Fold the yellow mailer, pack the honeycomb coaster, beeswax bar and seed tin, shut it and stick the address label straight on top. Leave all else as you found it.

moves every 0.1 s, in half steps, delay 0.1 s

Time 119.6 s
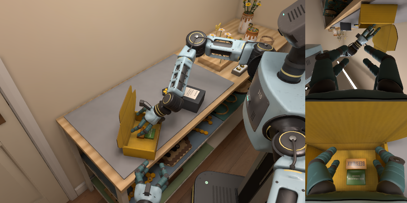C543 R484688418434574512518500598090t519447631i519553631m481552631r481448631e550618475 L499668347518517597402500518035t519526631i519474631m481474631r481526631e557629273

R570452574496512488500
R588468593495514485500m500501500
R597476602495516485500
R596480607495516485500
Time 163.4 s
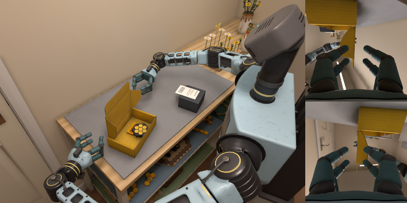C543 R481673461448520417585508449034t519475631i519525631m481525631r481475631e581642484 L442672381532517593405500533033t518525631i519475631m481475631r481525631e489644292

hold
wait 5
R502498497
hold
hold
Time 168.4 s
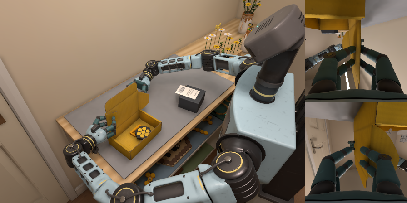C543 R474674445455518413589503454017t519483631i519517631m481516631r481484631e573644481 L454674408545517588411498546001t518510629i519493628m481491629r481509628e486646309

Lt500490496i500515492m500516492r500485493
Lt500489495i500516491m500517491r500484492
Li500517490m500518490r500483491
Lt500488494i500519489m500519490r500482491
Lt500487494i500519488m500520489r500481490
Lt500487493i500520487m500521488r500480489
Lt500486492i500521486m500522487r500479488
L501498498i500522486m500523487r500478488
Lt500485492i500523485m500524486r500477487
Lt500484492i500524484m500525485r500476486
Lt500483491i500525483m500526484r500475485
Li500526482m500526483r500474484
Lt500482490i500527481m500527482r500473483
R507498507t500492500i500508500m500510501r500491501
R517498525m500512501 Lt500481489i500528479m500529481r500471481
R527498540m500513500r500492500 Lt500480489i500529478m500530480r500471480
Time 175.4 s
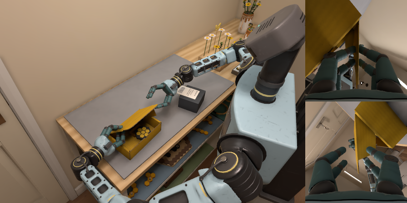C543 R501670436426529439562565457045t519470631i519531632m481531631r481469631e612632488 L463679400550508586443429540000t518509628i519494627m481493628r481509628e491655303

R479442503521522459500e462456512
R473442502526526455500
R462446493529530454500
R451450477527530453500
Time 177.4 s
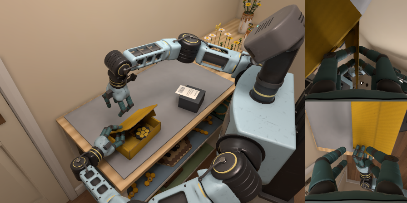C543 R465649404488599511576516437045t519469631i519531632m481531631r481469631e534605442 L463679399550508586443429540000t518509628i519494627m481493628r481509628e491655303

R549544455t500499500m500501500r500499500 L504502500
R545544465498498499500 L504502500
R541542479497500498500t500498500i500502500m500502500r500498500
R538542495494500494500
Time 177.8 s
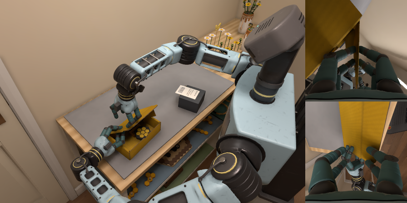C543 R473657396488599511576516437046t519469631i519531631m481531631r481469631e534608444 L463680399550508586443428540000t518509628i519494627m481493628r481509628e491655303

R534544509494500491500t500497500i500505500m500505501r500498500
R528548522492500490500i500507500m500506501r500498500 Lt501479489m500535474r500469478
R523550531490500489500t500497500i500510500m500509501r500497500
R517548537491500488500i500510500m500509501
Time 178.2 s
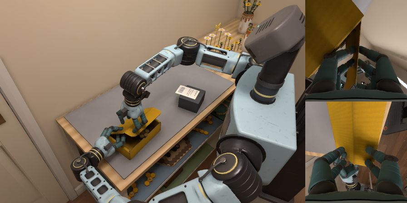C543 R478664396491599507577511437048t519466631i519530631m481530631r481467631e535612448 L463680399551510586444428541000t518509628i519494627m481491629r481507628e491655303

R510546541493498489500m500508500
R498544541494498491500i500501500
R485542540495500492500i500498500
R474536538490500486500i500496501m500499501
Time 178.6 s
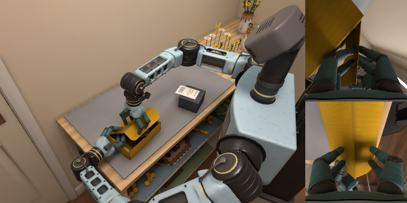C543 R480672401498600501577502437059t519465631i519539631m481540631r481465631e537617454 L463680399551509586444428541000t519509628i519494627m481491629r481507628e491655303

R472530534484500481500t500501500i500497501m500499501r500502500
R480520525487500483500t500506499i500490500m500490500r500508499 Lt500479488i500535464m500535473
R490512515492500490500i500487499m500486499r500509499
Ri500486499
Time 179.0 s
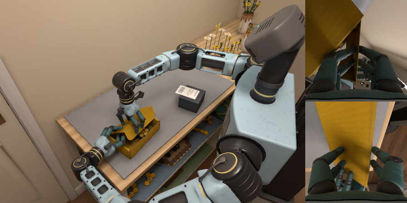C543 R476677407508599494577489437060t519466631i519542631m481543631r481467631e536621452 L463680400550509586443428541000t519509628i519494626m481491629r481508628e491655303

Ri500490499m500490499
hold
hold
hold
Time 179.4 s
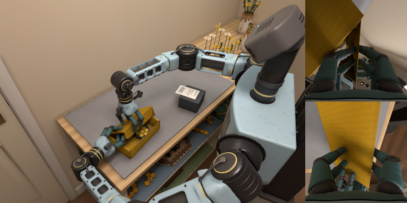C543 R475677407509599493577488437050t519469630i519535631m481536631r481470630e536621451 L463680400550509586443428541000t518509628i519494626m481491629r481508628e491655303

Rt500500501i500496500m500496500r500502501 Lt500488495i500523483m500522488r500481490
Rt500499501i500498500m500498500r500500501 Lt500499500i500502499m500502499r500498499
Ri500499500m500499500r500499501 Lt500502500i500498500m500498500r500502500
R502504504498500499500t500498501i500500499m500500499r500498501 Lt500504500i500497500m500496500r500504500
Lt500510500i500490501m500490500r500511500
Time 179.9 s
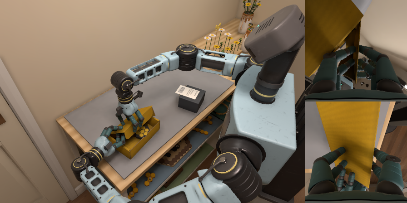C543 R475677407509599493577489437052t519468631i519536631m481537631r481469631e536621451 L463680399550509586443428540002t518511629i519492627m481489630r481509629e491655303

Ri500499500m500499500 Lt500517502i500481503m500483501r500518502
Rt500499500r500498500 Lt500513502i500478503m500482501r500515502
Rt500499500i500498500m500498500r500498500 Li500478502m500484500
Li500480502m500494501
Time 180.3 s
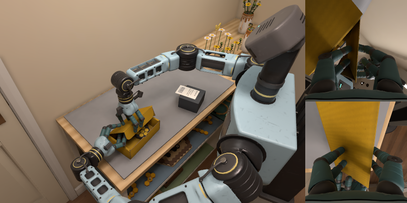C543 R476677407509599493577489437057t518467631i519540631m481541631r481468631e536621451 L463679399550509586444428540028t518526630i519481629m481475630r481524630e491655303

Li500481501m500501500
Rt500501500i500493500m500494500r500502500 Li500482501
Rt500502500i500491500m500492500r500504500 Li500483501m500504500
Li500483501
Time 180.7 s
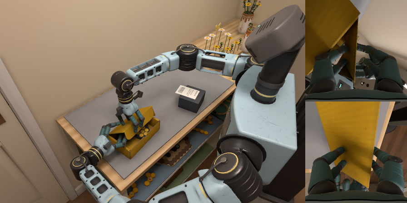C543 R476677407509599493577488437057t518466631i519540631m481541631r481467631e536621451 L463679399550509586444428541038t518528631i519474630m481469631r481527631e491654303

Ri500494500m500494500r500503500 Lm500505500
Rt500501500i500497499m500497500r500502500 Li500484500
Rm500498500r500501500 Lm500505500
Rt500500501i500499500m500499500r500500501
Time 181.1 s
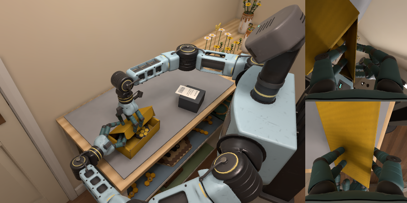C543 R476677407509599493577488437054t518467631i519537631m481539631r481468631e536621451 L463679400551510586444428541040t518528631i519471631m481470631r481527631e491654303

Rt500499500r500499500 Lm500504500
Lm500504500
Ri500498500m500498500
Rt500501500i500496500m500496500r500501500 L504506500
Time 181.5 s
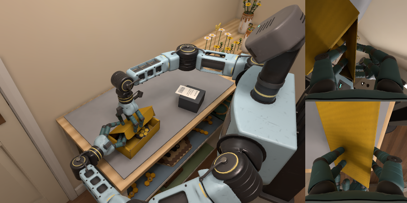C543 R476677407509599493577488437057t518466631i519539631m481540631r481467631e536621451 L463679400551510586444428541040t518528631i519471631m481472631r481527631e491654303

Rt500502500i500494499m500494500r500503500 L501502503
Rt500503500i500493499m500493500r500504500 L500498504i500486499
Rt500502500i500494499r500503500 L497494505
Rt500501500i500496500m500496500r500502500 L492492495i500491499m500504499
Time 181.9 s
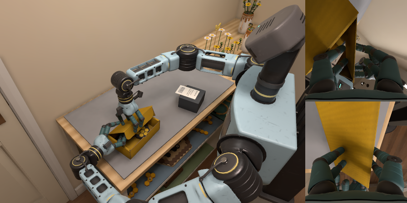C543 R476677407509599493577488437055t518466631i519538631m481539631r481467631e536621451 L463678400551510586444428541044t518528631i519467631m481472632r481527631e491654303

Ri500498500m500498499r500501500 L480494476i500494500
Rr500500501 L469496455i500498500
Rt500499500i500499500m500499500r500499500 L463496446i500507501m500503499
L462496443i500511500m500502499
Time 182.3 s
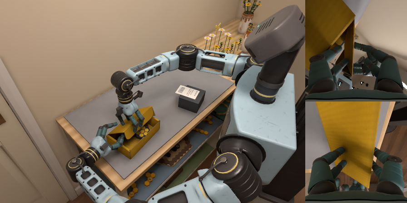C543 R475677407509599493577488437055t518467630i519538631m481539631r481467631e536621451 L459678396550509586443428541052t518528631i519460631m481473631r481527631e490653303

Rr500499500 L464498445i500511500m500498500
Rt500501500i500495500m500496500r500501500 L470498453
Rt500503500i500491500m500491500r500505500 L483498471m500497501
Rt500504500i500490499m500490499r500506499
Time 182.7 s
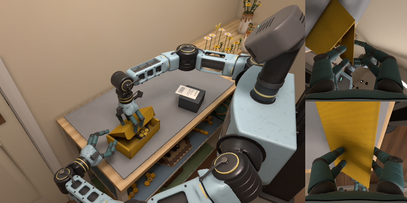C543 R476677407509599493577488437058t518466630i519540631m481541631r481467631e536621451 L453677386550509586443428540041t518528631i519470631m481474631r481527631e489652302

Ri500491500m500491500r500505500 Lm500499500
Rt500502501i500493500m500493500r500503500
Ri500494500m500495500
Rt500501500i500495500r500501500
Ri500496500m500496500
L502500504
L504500505
Ri500493499m500493499r500503500
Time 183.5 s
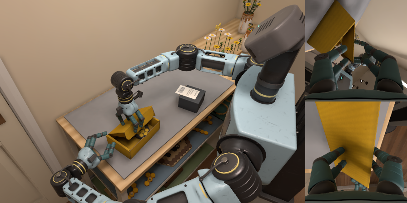C543 R476677407509599493577488437057t518466631i519540631m481541631r481467631e536621451 L452677385550509586443428540040t518528631i519472631m481472631r481527631e489651303

Rt500502500i500492499
L502500501
Ri500494500m500494500
R501504503500500500500t500501500i500495500m500495500r500501500
R504512500508500510500i500496500m500496500
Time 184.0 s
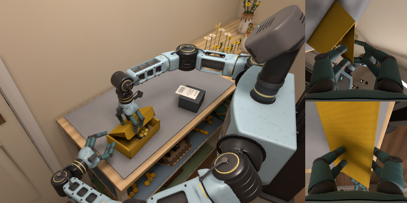C543 R476677407509599493577488437057t518466631i519539631m481540631r481467631e536621451 L452677385550509586443428540040t518528631i519472631m481472631r481527631e489651303

R512522496516500519500
R516530493523500528500i500495500m500495500
R516532493523500531500i500494500m500494500r500502500
R513534494524500534500i500493499m500493500
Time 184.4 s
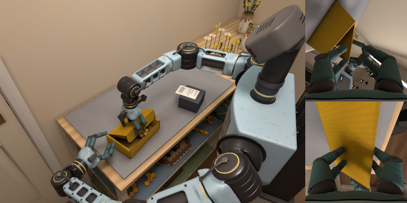C543 R477681406497600503577504437057t518466631i519540631m481541631r481467631e537620453 L452677385550509586443428540040t518528631i519472631m481472631r481527631e489651303

R512532496523500531500
R508524498517500522500i500494500m500494500
Ri500495500
Rm500496500r500501500
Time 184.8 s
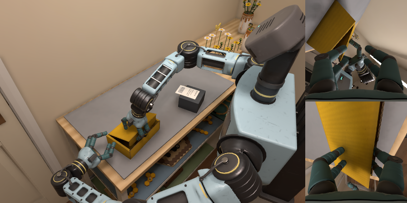C543 R479685405480597515575525439057t518466631i519539631m481540631r481467631e538620455 L452677385550509586443428540040t518528631i519472631m481472631r481527631e489651303

Ri500496500
hold
R501502503t500501500i500497500m500497500
R508498498500496500500i500499500m500499500r500501500
R517492492501494498500t500499500i500501500m500501500r500499500
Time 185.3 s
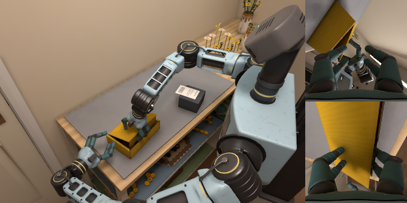C543 R479685405479597516575526439057t518466631i519539631m481540631r481466631e538620455 L452677385550509586443428540040t518528631i519472631m481472631r481527631e489651303

R526486485t500499500i500502500m500502500r500499500
R530484481499498497500
R532492480i500499500m500499500
R530504479i500497500m500497500
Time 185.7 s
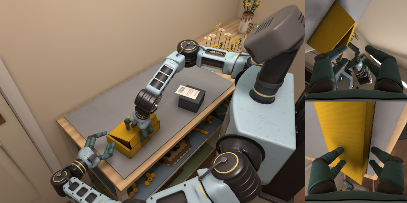C543 R483683402480597516576526441061t518464631i519541631m481542631r481464631e538619455 L452678385550509586443428540040t518528631i519472631m481472631r481527631e489651303

R525518483499500497500m500496500
R520530487
R514536492t500502500r500503500
R510534495i500499500
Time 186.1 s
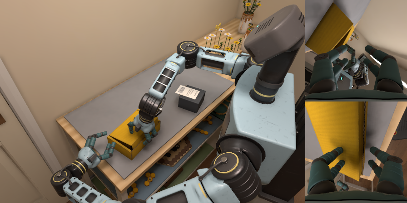C543 R486686399481597516577525441060t518463631i519539631m481539631r481463631e537620454 L452678385550509586443428540040t518528631i519472631m481472631r481527631e489651303

R507526497r500504500
R504518500t500502500
Rt500502500r500505500
R503504502
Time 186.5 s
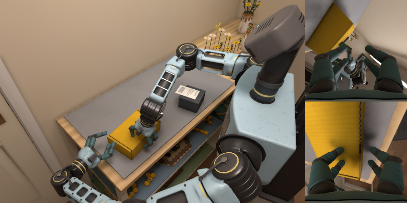C543 R487691398481597515577525441058t518464631i519538631m481538631r481463631e537622454 L452677385550509586443428540040t518528631i519472631m481472631r481527631e489651303

R502480501
R502456501
R502436501t500498500r500499500
R502432501r500496500
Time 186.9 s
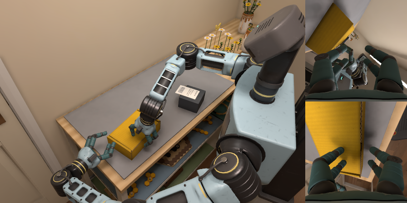C543 R487687398481597515577524441057t518465631i519538631m481538631r481467631e537621454 L451678385550509586443428540040t518528631i519472631m481472631r481527631e489651303

R503450502
hold
Rt500499500r500498500
hold
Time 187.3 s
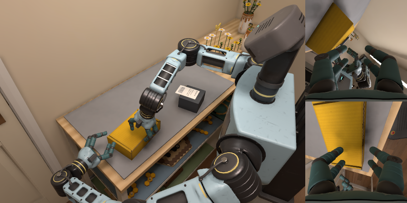C543 R487679398481597515577524441059t518463631i519538631m481538631r481463631e538617455 L452677385550509586443428540040t518528631i519472631m481472631r481527631e489651303

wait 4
R503500502
hold
hold
hold
R514484523498478503500t500511500i500489500m500489500r500511500 L503474502
R525468546497456508500t500512500i500488500m500488500r500512500 L503452502498498499500t500495500i500505500m500505500r500495500e494478480
R536458563496442510500t500512500i500488500m500488500r500512500 L507446507492498490500
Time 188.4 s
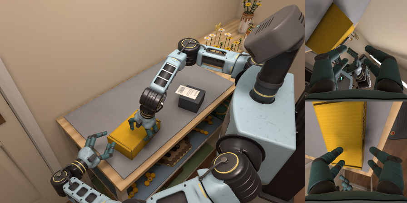C543 R488678399480597514579524443055t518465631i519536631m481536631r481464631e539617456 L451677385550509586443428540040t518528631i519472631m481472631r481527631e489651302

R539458566498438511500t500512500i500488500m500488500r500512500 L511460512487496480500i500505500r500495500
R539464566499438509500t500511500i500488500m500488500r500512500 L511480516481496470500i500505499m500504499r500496499
R534470566499436509500t500502500i500494500m500494500r500505500 L510494518477494462500t500490497i500517495m500516495r500484495
R535476564499438509500t500508497i500487496m500487496r500513496 L511500521474494458500t500497500i500506499m500506499r500494499
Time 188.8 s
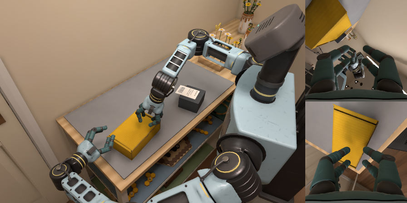C543 R494671410471596504592529475024t518481631i519521631m481521631r481479631e551613472 L452669387549510586436437544029t518523631i519477631m481477631r481522631e488647298

R537482565499438509500t500503500i500496500m500496500r500504500 L511502521473492457500t500490497i500514495m500514495r500486495
R537488565497438508500t500508498i500488496m500488496r500512496 L512502522471492459500t500504502i500493503m500493503r500507503
R534492566496436510500t500517493i500475487m500475487r500525487 L512502522470492458500i500492503r500508503
R535494564498436511500t500502500i500496499m500496499r500504499 L512502522471494456500t500506502m500491503
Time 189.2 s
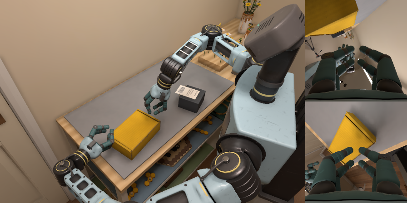C543 R500668422466594490593535511009t518487630i519512629m481512629r481488629e569614484 L454670391548511587420464549010t518515629i519488628m481488628r481511628e488647299

R535494564498436511500t500494503i500509504m500508504r500491504 L511504521473494457500
R535494564499438509500t500493503m500509504 L511504521473494457500i500498500
R533494565499438509500m500506503 L512504519471492459500
R534494563499436509500 L512504519471492459500
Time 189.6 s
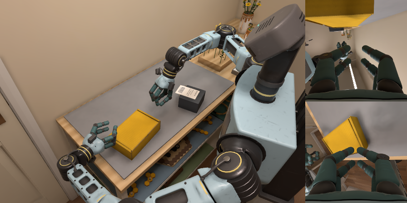C543 R506667433467591475580541544008t518487630i519511630m481512630r481488630e587617490 L456671395549514586413496549025t518521631i519479631m481480631r481520631e487646300

R534492563498436511500 L510502518471492459500
R534494563498436511500 L509502520473494457500
R531494559498440511500 L511502521473494457500
R521496541499458506500 L511504521473494457500
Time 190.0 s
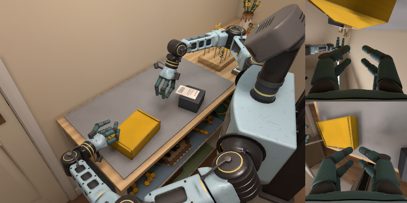C543 R512665444474589463555545570012t518486631i519514631m481514631r481486631e598619491 L457671398548516586414527543026t518521631i519479631m481479631r481521631e486645301

R512498519 L511502521471492459500
R504498505 L510504518471492459500
L510504518473492457500
L512502519473494457500
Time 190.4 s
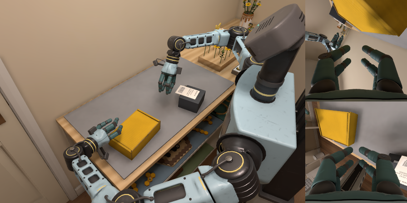C543 R514665450479588458540548579012t518486631i519514631m481514631r481486631e601619491 L459672402549518585423556532026t518521631i519479631m481479631r481521631e485643303

L511502521473494457500
L511504521470494458500
L509504520471492459500
L512502519471492459500
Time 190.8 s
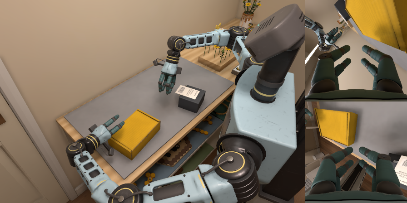C543 R514665450479588458540547579012t518486631i519514631m481514631r481486631e601619491 L460673406551520584441579518026t518521631i519479631m481479631r481521631e484642307

L512502519473492457500
L512502519473494457500
L511504521473494457500
L509504520473494457500
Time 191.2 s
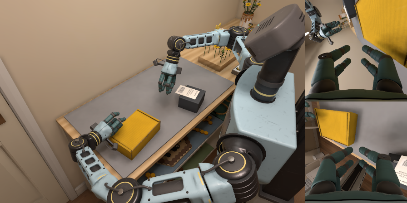C543 R514665450479588458540547579012t518486631i519514631m481514631r481486631e601619491 L462674410553520583463593500026t518521631i519479631m481479631r481521631e484641310

L510504518473494460500e498492527
L507502511482494472500e496490518
Le496492510
Re497494501 L503498499
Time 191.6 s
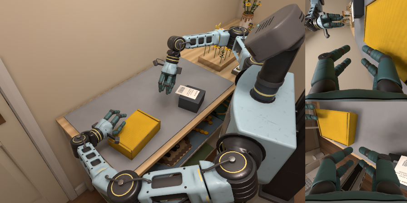C543 R514665450479588458540547579012t518486631i519514631m481514631r481486631e601619491 L463675413555520581487598484026t518521631i519479631m481479631r481521631e483640314

L502498497500500500500
L502498497
hold
hold
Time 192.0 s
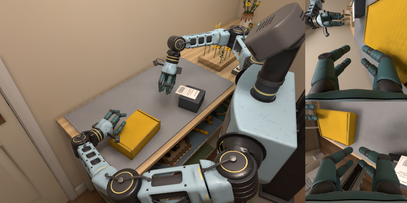C543 R514665450479588458540547579012t518486631i519514631m481514631r481486631e601618491 L464675413554520581489598483026t518521631i519479631m481479631r481521631e483639315

hold
L502498497
R500498496 L501496494
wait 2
R501500498
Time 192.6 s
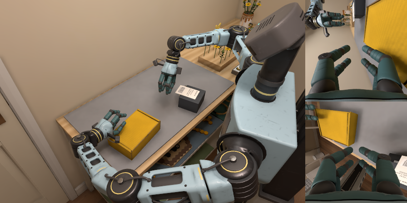C543 R514665449479588458540547579012t518486631i519514631m481514631r481486631e600618491 L463675413554521581489598483026t518521631i519479631m481479631r481521631e483639314

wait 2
B500500497
B500499488
B499499475
B499499461
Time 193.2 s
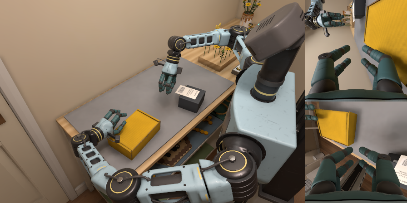C543 R515665450478588458541547578012t518486631i519514631m481514631r481486631e602618491 L464675415556520581488598483026t518521631i519479631m481479631r481521631e482639316

B499498449
B499497440
B499497434
B498498429
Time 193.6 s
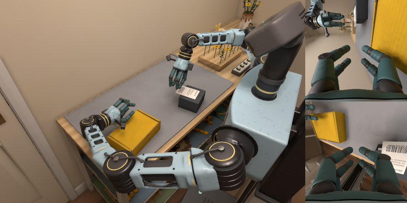C543 R530665461472588462552547571012t518486631i519514631m481514631r481486631e622618488 L474675433567520572486598485026t518521631i519479631m481479631r481521631e478639332

B498498426
B498497425
B499497428
B499498434
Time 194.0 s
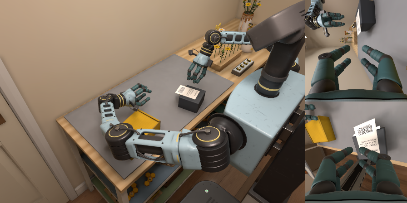C543 R555665472465588469566547558012t518486631i519514631m481514631r481486631e650618478 L494675457581520555483598489026t518521631i519479631m481479631r481521631e475639358

B499498442
B499498451
B499498463
B499499475
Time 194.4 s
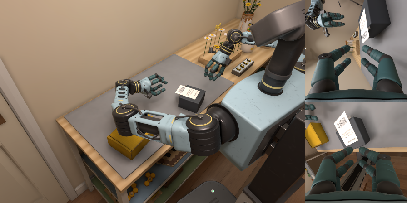C543 R576665477459588476576547545012t518486631i519514631m481514631r481486631e671618466 L514675474590521539481598492026t518521631i519479631m481479631r481521631e477639380

L499500497 B500500489
hold
L497500498500500500500
hold
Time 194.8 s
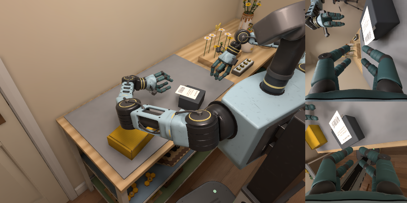C543 R582665478458588478578547542012t518486631i519514631m481514631r481486631e676618462 L520675477591521535481598493026t518521631i519479631m481479631r481521631e479639385

hold
hold
hold
hold
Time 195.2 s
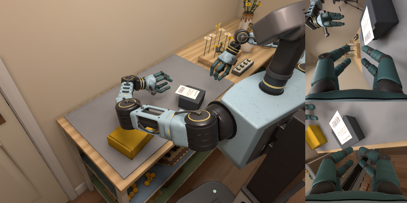C543 R582665478458588478578547542012t518486631i519514631m481514631r481486631e676618462 L519675477591521535481598493026t518521631i519479631m481479631r481521631e479639385

L500524496
L503548492
L504566490
L507566493
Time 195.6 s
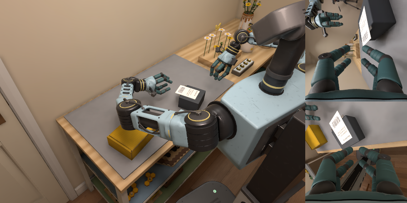C543 R582665478458588478578547542012t518486631i519514631m481514631r481486631e676618462 L519678477591521535481598493026t518521631i519479631m481479631r481521631e480641386

L517550499
L532530506
L542512512
L547502515t500495500i500505500m500505500r500495500
